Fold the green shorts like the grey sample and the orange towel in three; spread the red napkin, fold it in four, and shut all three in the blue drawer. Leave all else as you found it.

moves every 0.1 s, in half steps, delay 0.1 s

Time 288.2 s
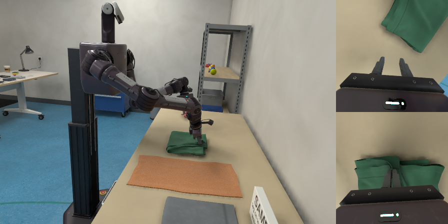C517 R558646569530590531492535406003e479565504 L543620634522594475407513465043e452603632

R498510497520500498500
R497504499519500496510
R497500499511500498509
hold
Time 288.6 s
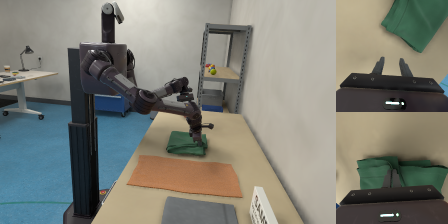C517 R559648569531585542493546412003e476568500 L543620634522594475407513465043e452603632

hold
hold
hold
R497498499500500500512
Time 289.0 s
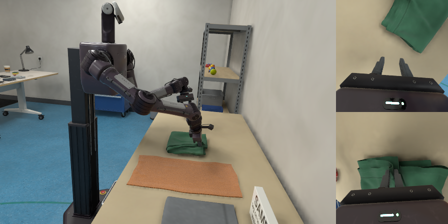C517 R559648569531585543493547412012e476569500 L543620634522594475407513465043e452603632

hold
hold
hold
R496496498500500500503
R497488488
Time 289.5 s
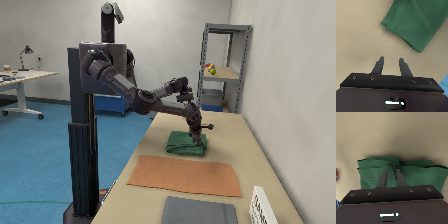C517 R559648569530585543493547412024e476569500 L543620634522594475407513465043e452603632

R497480476502500499504
R497468467
R491460461500500500503
R483456463494500501500e499476466
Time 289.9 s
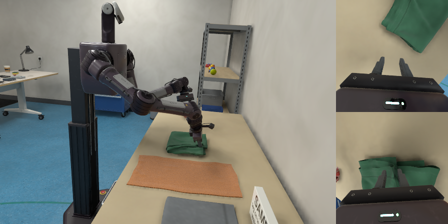C517 R559644565531585544493548413031e475568496 L543620634522594475407513465043e452603632

R473456470489500502500e500472468
R459450473488500503500
R444446475488500503506
R431440478487500501500
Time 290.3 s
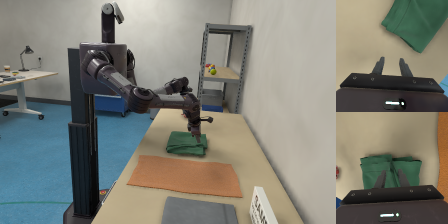C517 R553634557530588538492542409034e473562486 L543620634522594475407513465043e452603632

R427442483487500501500
R453464491
R485488497
hold
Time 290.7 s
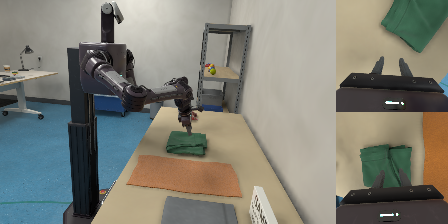C517 R540623553530591530492534406040e469559478 L542620634523594475407513465043e452603632

hold
hold
hold
R497498502
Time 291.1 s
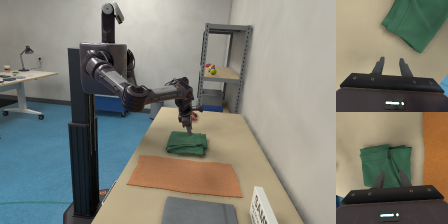C517 R540623553529591530492534406040e469559478 L543620634522594475407513465043e452603632

R497498502
hold
hold
hold
B500497500
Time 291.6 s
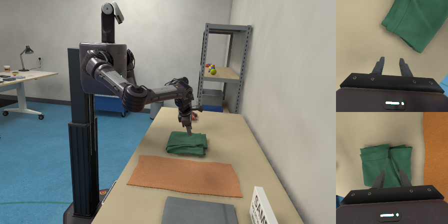C517 R540623554529591531492534406040e469559478 L543620634522594475407513465043e452603632

B498489500
R496498498 B496478500
B494467500
B493457499
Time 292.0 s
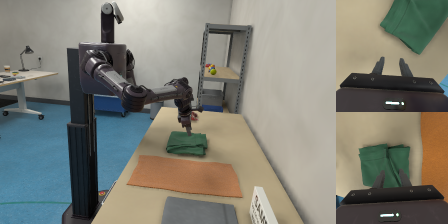C517 R539623550529591530492534406040e467559474 L542620631522594474407513465043e450603627

B492449499
B491444500
B490441500
B490440500
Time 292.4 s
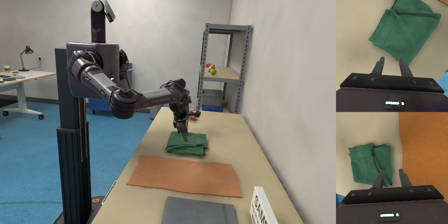C517 R532622527529591531491534406040e461559452 L535620608522594475407513466043e444603606

B491442499
B491447499
B492453500
B494460500
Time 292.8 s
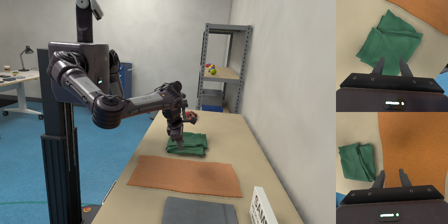C517 R524622502529591531491534407040e453559427 L527620582522594475407513466043e437603581

B495470500
B497481500
R499498505498500501500 B499492500
R500498507
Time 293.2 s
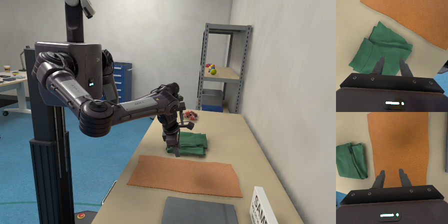C517 R520622488529591531491535407040e449559414 L523620569522594475407513466043e432603567

hold
hold
hold
hold
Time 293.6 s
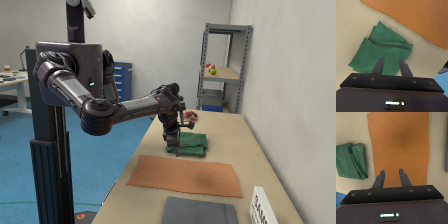C517 R520622489529591530491534406040e449559414 L524620570522594475407513466043e432603567

hold
hold
hold
hold
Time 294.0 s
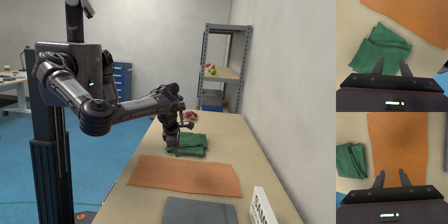C517 R520622488529591530491534406040e449559414 L523620569522594475407513466043e432603567

hold
L499496498
L503492498502498499500
L510486497505498497500
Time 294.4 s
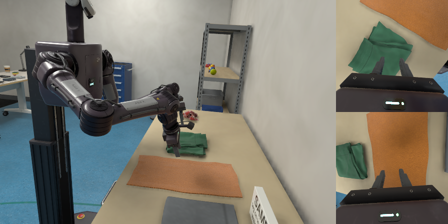C517 R520622489529591530491534406040e449559414 L523620569522594475407513466043e432603567

L517478493506496494500
L522470490508494493500
L527464487509492492500
L532458483513492490500e525490515
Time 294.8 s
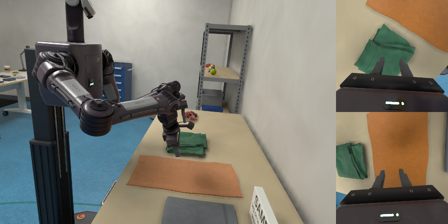C517 R520622489529591530491534406040e449559414 L527615567526594480409518463043e435602570

L534452480513490487500
L534446475514488485500
L537444472514488480500
L534444466513488479500e532482523
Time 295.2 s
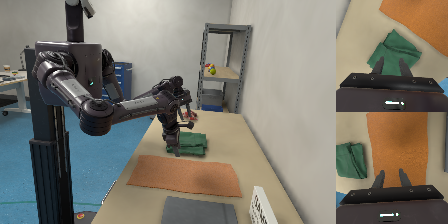C517 R520622489529591530491534406040e449559414 L535605563536593492414530459043e441600576

L532442463512486477500e532480523
L530442459511486475500e536476530
L525448455510486473500e536472534
L519456454509486472500e533470536
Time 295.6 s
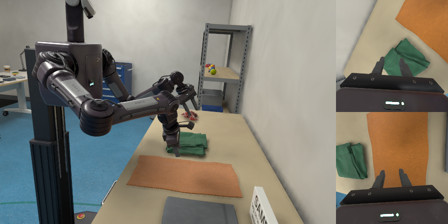C517 R520623489529591530491534406040e449559414 L543593555552585506425548454043e448595583

L515464454505488469500e529468538
L510474457503488470500e528464539
L504486460502490471500e526462540
L499498463499492470500e522462541
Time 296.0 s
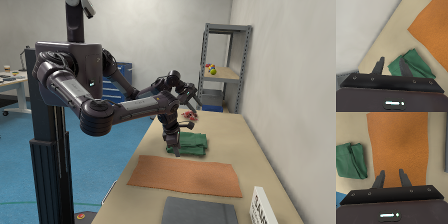C517 R520622489529591530491534406040e449559414 L547585545568571517443566451043e455587593

L489510462498496473500
L474524455497504479500
L453538444486506485500
L431550434474504492500
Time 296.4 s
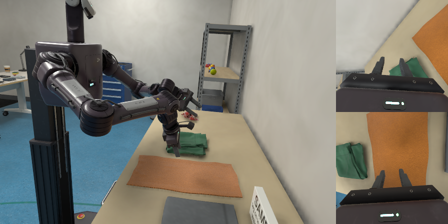C517 R520622489529591530491534406040e449559414 L545588536580556519459576449043e460576603

L418558435467500496500e503484510
L412564445466498501500
L408568459466498506500
L404570471467496510500
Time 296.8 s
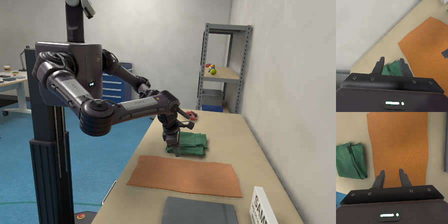C517 R520622488529591530491534406040e449559414 L529600523583556506462564433043e463570607

L405568484468494512500
L405568496470490513500
L405566505472488516500
L408560513474488520500e488500519
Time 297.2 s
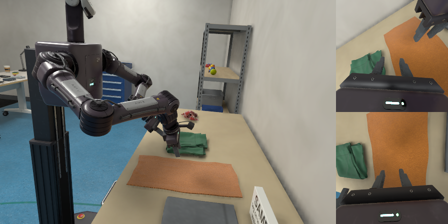C517 R520622489529591530491534406040e449559414 L508615519578562495461543418043e465565608

L412556519476486519500e484496521
L415550525478484518500
L421544528481484518500
L427538529483482519500
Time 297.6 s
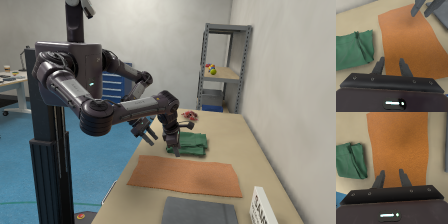C517 R520623489529591530491534406040e449559414 L489628523570571491467521408043e465562611

L434532530487482517500
L441526530489484513500
L449522528491486512500
L456518524493488511500
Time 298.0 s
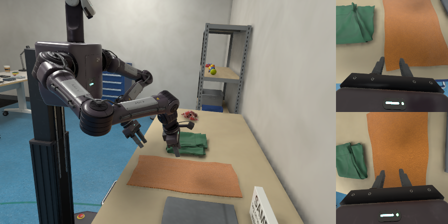C517 R520622489529591530491534406040e449559414 L475635529562578491477507403043e465560612

L463514520493490509500
L471508514494492506500
L480504509498494504500e483502515
hold
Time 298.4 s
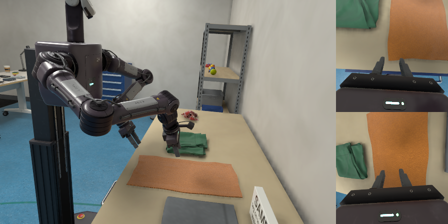C517 R520622489529591530491534406040e449559414 L468639534557582491485500401043e466558613

L493500504
L494500501500500500500
hold
hold
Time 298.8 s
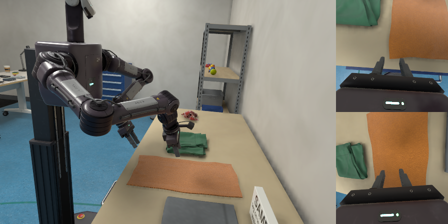C517 R520622489529591530491534406040e449559414 L467639534556582492486500401043e465558614

R469504490490502492500
R440510482479506484500
R430514479474508480500
R431514481474506480500
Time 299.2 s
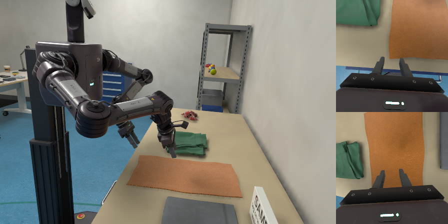C517 R514624487535591522491527404040e446560411 L467639534556583492486500401043e465558614

R433516481475506482500
R436514482475508482500
R434514483475508482500
R433514484477506481500e504520519
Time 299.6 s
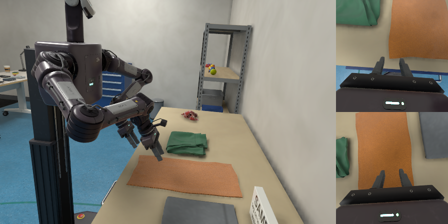C517 R499627482549587503488510401040e442563409 L467639534556583492486500401043e465558614

R435516487486504488500e499518510
R434516490
R431520489
R432522491e469524486
